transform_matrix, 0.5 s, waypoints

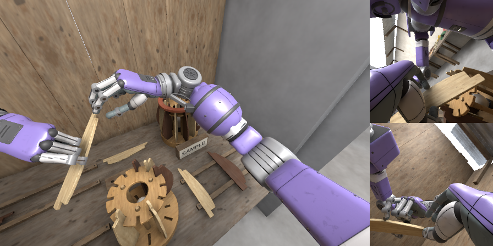R 420 166 373, -29 81 -51, -35 41 84, 20, tips 15 29 125, 24 64 126, 6 64 126, -10 40 65. L 342 211 300, 28 -49 -82, 47 82 -33, 24, tips 17 -20 107, 17 -74 108, 6 -45 63, -10 -43 56. Base. Camera 148 -4 556, 77 -4 -64, -5 -100 0
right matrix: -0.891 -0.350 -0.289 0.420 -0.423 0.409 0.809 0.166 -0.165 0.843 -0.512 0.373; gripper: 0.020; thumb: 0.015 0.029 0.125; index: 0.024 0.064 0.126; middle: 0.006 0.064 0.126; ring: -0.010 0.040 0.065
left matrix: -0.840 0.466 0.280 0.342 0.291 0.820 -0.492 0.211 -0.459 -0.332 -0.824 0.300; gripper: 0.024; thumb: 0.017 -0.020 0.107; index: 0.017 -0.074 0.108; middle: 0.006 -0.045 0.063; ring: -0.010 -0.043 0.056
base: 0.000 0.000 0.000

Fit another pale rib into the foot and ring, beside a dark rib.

right matrix: -0.891 -0.350 -0.289 0.411 -0.424 0.417 0.804 0.194 -0.161 0.839 -0.520 0.351; gripper: 0.005; thumb: 0.015 0.039 0.125; index: 0.024 0.057 0.126; middle: 0.006 0.057 0.126; ring: -0.010 0.040 0.066
left matrix: -0.840 0.465 0.280 0.342 0.291 0.821 -0.492 0.212 -0.459 -0.332 -0.824 0.300; gripper: 0.009; thumb: 0.017 -0.026 0.105; index: 0.018 -0.067 0.106
